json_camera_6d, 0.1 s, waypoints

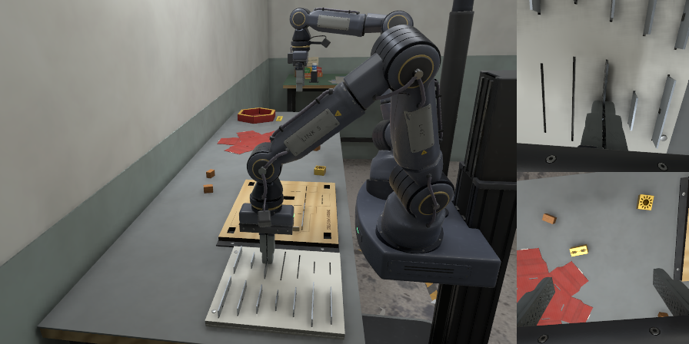R 152 -313 1406, 3 93 37, -17 37 -91, 110. L 21 188 863, 3 93 38, -99 -3 15, 1. Base. Camera 512, -3 -93 -37
{"right": {"position": [0.152, -0.313, 1.406], "rotation": [0.986, 0.034, -0.164, -0.165, 0.371, -0.914], "gripper": 0.110}, "left": {"position": [0.021, 0.188, 0.863], "rotation": [-0.153, 0.376, -0.914, -0.988, -0.034, 0.152], "gripper": 0.001}, "base": [0.000, 0.000, 0.000]}

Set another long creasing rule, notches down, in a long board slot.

{"right": {"position": [0.152, -0.313, 1.407], "rotation": [0.986, 0.035, -0.164, -0.165, 0.371, -0.914], "gripper": 0.110}, "left": {"position": [0.021, 0.173, 0.857], "rotation": [-0.152, 0.376, -0.914, -0.988, -0.034, 0.151], "gripper": 0.000}, "base": [0.000, 0.000, 0.001]}
